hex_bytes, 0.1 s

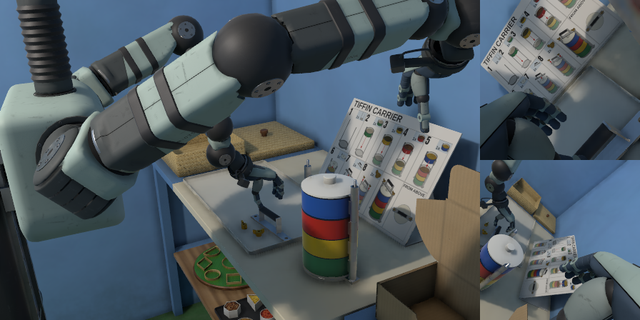R 269 234 766, 0 99 16, -3 -16 99, 81, tips 13 -10 103, 18 89 104, 3 90 105, -11 90 102. L 43 562 1146, 15 99 9, -85 17 -49, 46, tips 12 -10 104, 18 -68 105, 3 -69 105, -10 -69 102. Base. Camera 654, -2 36 93, 100 6 0

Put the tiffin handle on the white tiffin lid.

8008008008008008000008008008008008008008008008008008008008008008008008008006C4800800800800800800800800800800800800800800800
